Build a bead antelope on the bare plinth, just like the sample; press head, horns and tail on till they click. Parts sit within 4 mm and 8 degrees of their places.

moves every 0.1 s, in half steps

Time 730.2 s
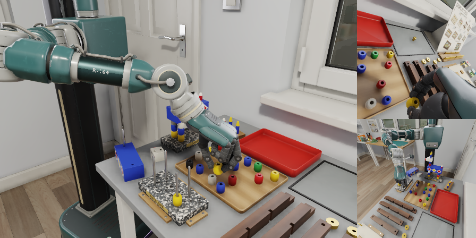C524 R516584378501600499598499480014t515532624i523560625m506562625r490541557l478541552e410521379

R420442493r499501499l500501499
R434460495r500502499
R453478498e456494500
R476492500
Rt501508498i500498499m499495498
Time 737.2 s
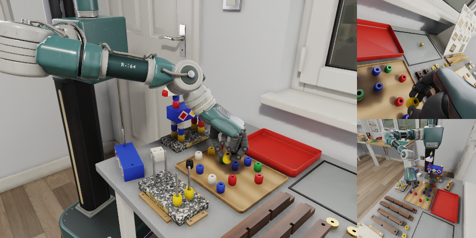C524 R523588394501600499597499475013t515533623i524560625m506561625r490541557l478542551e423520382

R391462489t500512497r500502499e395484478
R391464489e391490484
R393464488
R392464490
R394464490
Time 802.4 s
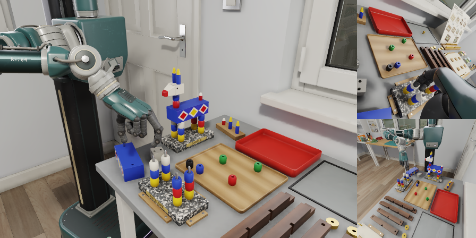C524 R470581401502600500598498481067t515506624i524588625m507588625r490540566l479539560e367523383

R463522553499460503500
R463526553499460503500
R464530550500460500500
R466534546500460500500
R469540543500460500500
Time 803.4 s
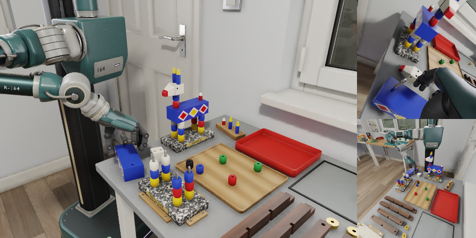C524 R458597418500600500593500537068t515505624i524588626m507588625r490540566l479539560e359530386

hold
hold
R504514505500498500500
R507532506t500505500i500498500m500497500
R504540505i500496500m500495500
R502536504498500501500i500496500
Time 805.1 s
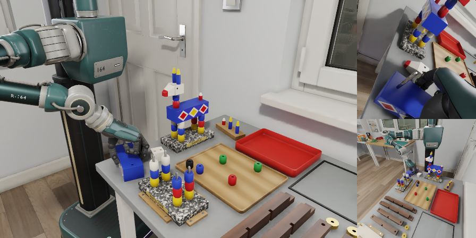C524 R458605418500600500593500538050t515514624i523579626m506579625r490540564l479539558e364530384

Rt504541488i498478495m499479494r500500497
Rr500500497l501500497
Rr500500497
Rr500500497l500501498
Rt504541487l500500498
Rr499501497l500500498
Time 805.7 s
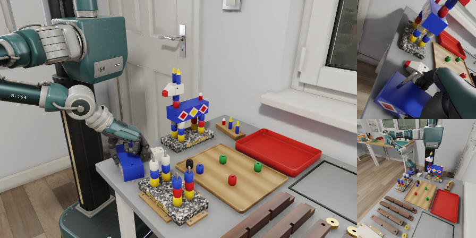C524 R458605418499600500593501538050t515514625i523579625m506579625r491540559l479540553e364530384

hold
hold
R501500502r500501499l500501499
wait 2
R501476502r500502499l500501499
R503450501500496500500
R507420497500492500500
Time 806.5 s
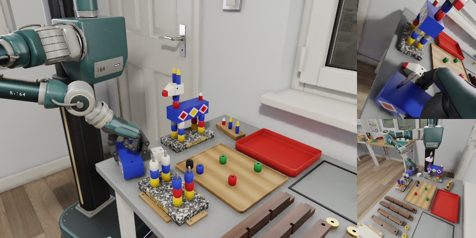C524 R459601418499600500592501539050t515514624i523579625m506579625r490543556l478541551e363530385

R516402486500488500500
R529398471500486500500
R542406457500486500500
R555424444500486500500
R564440433500486500500
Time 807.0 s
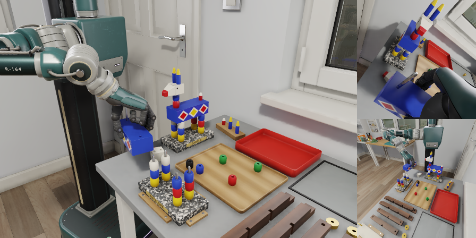C524 R465580410500600500588500548050t515514624i523579625m506579625r490543556l478541551e368524383

R569458426500486500500
R572470423499486498500
R572480423499486498500t502541487e579480485
R569486426499488498500e583484488
R556496441497490499500e569492492
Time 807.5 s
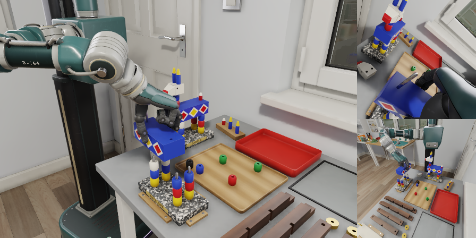C524 R485572389500600501580500560050t514514624i523579625m506579625r490543556l478541551e387519379

R541506459497492499500e548502495
R519506480e530504497
Re511500499
R499498503500500500500
hold
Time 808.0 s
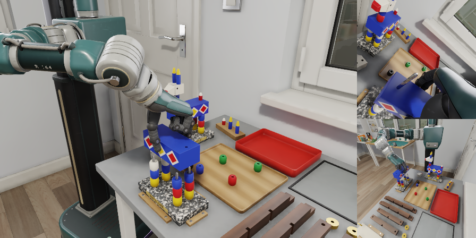C524 R490573383500600500578500563050t514514624i523579625m506579625r490543556l478541551e394519378

hold
R500512504
R499526507498500501500
R497532508
R498528505t503531492i499484497m500484496
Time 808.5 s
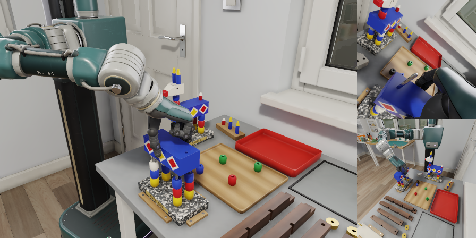C524 R490577383499600500578501563050t514514624i523579625m506579625r490543556l478541551e394520378

R499524503t501511499i500494500m500495499
R499522503t500499500i500501500m500501500
R499514503t500499500
Rt500499500i500502500m500502500
Rt500499500i500502500m500502500
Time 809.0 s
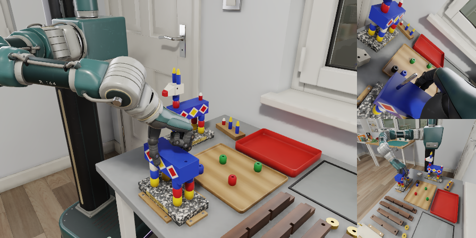C524 R490582383500600500578500563056t514511625i523581626m506582625r490543556l478541551e394522378

Rt500499500i500502500m500502500
Rt500494499i500506500m500505500r500499502l500499501
Rt501494500i500507500m500507500r500497503l501498505
Rt501496500i500504500m500504500r500498506
Rt501500500i501500500m500501500r500499504
R501494502i500499500m500499500l500500502
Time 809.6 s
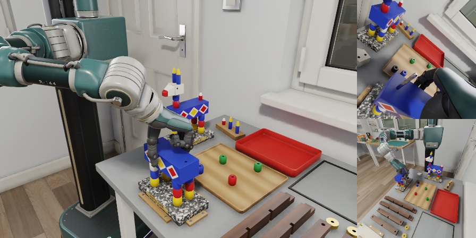C524 R490582383500600500578500563067t515505624i524588626m506588625r490540561l479539555e394522378

R501472502r500500502l500500502
R502448504t500504500i500498500m500497500r500500505l500500504
R513432509t500509500i500493500m500492500e512472503
R531436514t500513500i500489500m500488500
R563464522t500512500i500489500m500488500
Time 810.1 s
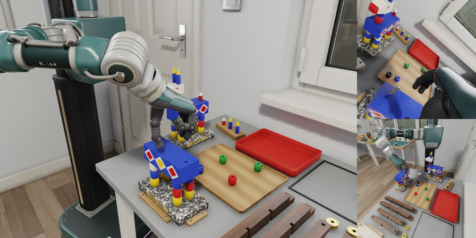C524 R493570384500600500578500563051t515514624i524580626m506580625r490540566l479539560e397517378

R590500527t500510500i500488500m500488500
R603530532500498500500t500507500i500494500m500495500
R604546534t500502500i500495500m500496500e604512516
R596562531t500502500
R588572528499500498500t500505499i500495499m500495499r500500499l500500499
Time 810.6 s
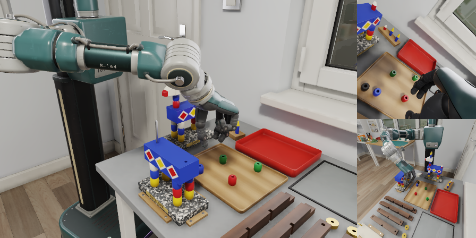C524 R518577391499600500577501563030t515524624i524569626m506569626r490541566l479539560e421519381

R573588524t500501500i500499500m500499500r499500500l501500500
R555596519e565556521
R532588512e542548516
R514566507499500498500m500501500e524538509
R503536503e509522505
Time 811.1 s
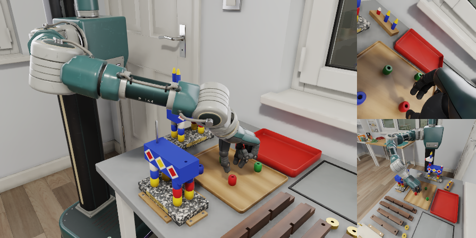C524 R530598394500600500577500564027t515526624i524568626m506567625r490540566l479539560e435530386

R499514503r501500500
hold
R499498503500500500500
hold
R499500503
R498514501
R498528501t500503500i500496500m500497500
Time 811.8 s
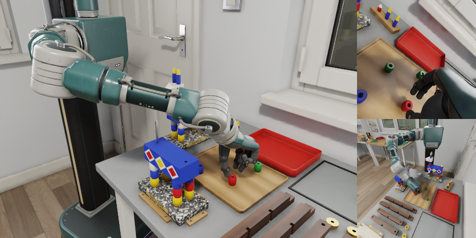C524 R530601394500600500577500564027t515525624i524568626m506568625r491541566l479539560e436532386

R498534501t500505500i500494500m500495500
R499530503i500494500m500495500
R499518503t500504500i500496500m500495500
Rt500504500
Rt500502499i500498499m500499499
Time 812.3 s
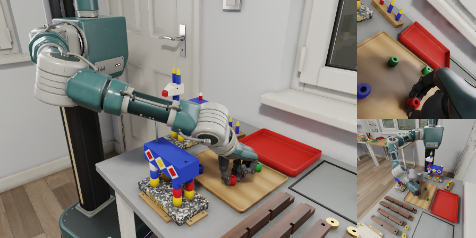C524 R530607394500600500577500564016t515530625i524561626m506562626r491541566l479539560e436536387

Rt501507498i499495498m500497498r499500498l500500498
Rt501512496i499493498m500494497r499500497
Rt501513496l500500497
Rt500509498i499496499m500496499r500500497
Rt500508498r500500497l501500497
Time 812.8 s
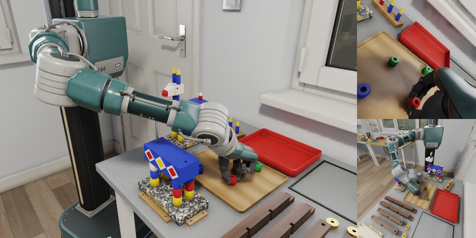C524 R530607394500600500577500564014t515532624i524559625m507562625r490540563l479539557e436536387

hold
R497496503t501508498m499495498r500500497l501501498
Rl500500498
hold
Rr500501497l500500498
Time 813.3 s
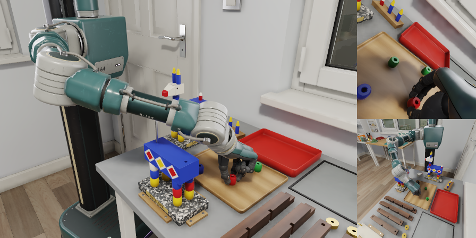C524 R530607394500600500577500564014t515531624i523560625m506561625r490540559l479540553e436535386

hold
R499486503
R495462503r500501499l500501499
R478432501
R453414499e452448478
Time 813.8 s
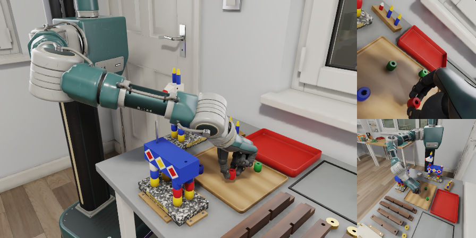C524 R528600394500600500577500564014t515531624i523560625m506561625r490542557l478541551e433532385

R434406500r500501499l500501499e431442475
R420408499500498500500e418448476
R415414497t501511497i499495498m500495498e414458480
R413416498t501512497i499494498m500494498e412462486
R413418498t501513496r499501500e410468491
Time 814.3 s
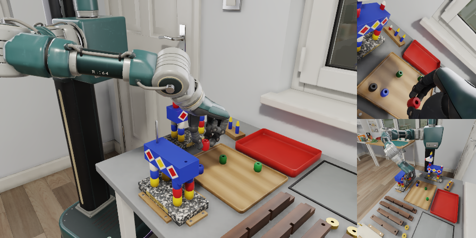C524 R509578393501600500577500564014t515532624i523559625m506561625r490542556l478542551e412518379

R413416498e410474495
R413416498m500494497e414478500
R413418498
R422432498
R438452500
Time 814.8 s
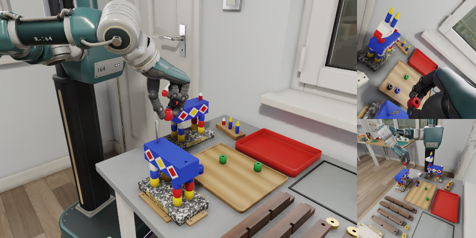C524 R488558393501600500577499564013t515532624i523560625m506561625r489543556l478542550e390514379

R462474500
R483490501
hold
hold
hold
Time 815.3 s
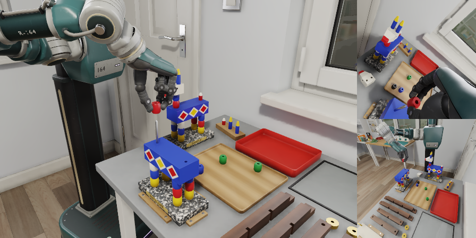C524 R483555392500600500577500564013t515532624i523560625m506561625r489543556l478542550e386514380

R497514503
R495528504
R495534504
R499532503
R499544503
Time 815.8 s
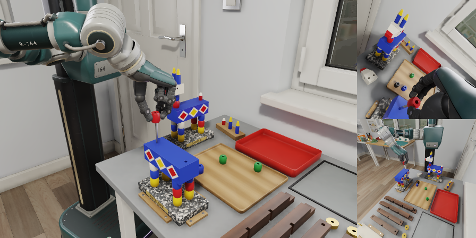C524 R482561393500600500577500564013t515532624i523560625m506561625r489543556l478542550e385516380

R499560503t500509497i499495498m500495498e499512498
R498564501t500503499i500498499m500498499
R501554502500500500500t500499500i500501500m500501500
R499534503t500499500i500502500
Rt500498500i500502500m500502500
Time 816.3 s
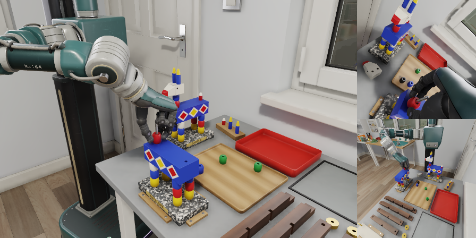C524 R482574392500600501577500564017t515530624i524561625m506563625r489543556l478542550e385520379

Rt500498500i500502500m500502500
Rt501496500i500504500m500504500
Rt501497500i500505500r500499502l500499501
R499496503r500498503l500499503
R499480503i500503500r500498507l501498506
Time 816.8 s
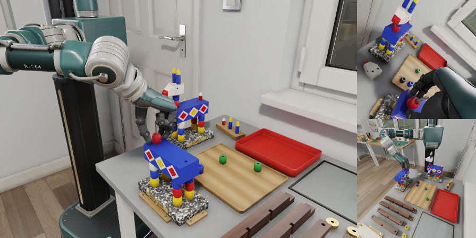C524 R482574393500600501577500564026t515527624i524567625m506567625r490542558l478541553e385520379

R503462501r500500505l501500504
R517462494500498500500r500500503l501500502
R538476487500494500500r500500502l500500502
R564500477500490500500r500500502
R585518470500490500500r500500502e596496498
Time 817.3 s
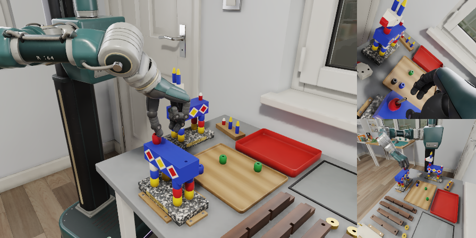C524 R491569388500600501573499568026t515526624i524568625m506567625r490541564l478540557e393518378

R589528479500490500500l500500502
R581530498497490499500r500499501
R559530537497488499500l501500501
R538534568499488498500r500499501e540508506
R522546585499488498500l501499501
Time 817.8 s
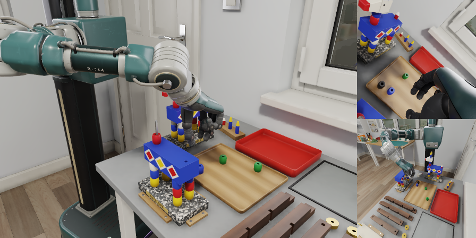C524 R507577395500600501566500575027t515526624i524568625m506567625r490540566l479540559e413519379

R514564584499488498500
R511582567499488498500
R508590547500488500500e526536503
R504580527500490500500
R501560513499494498500
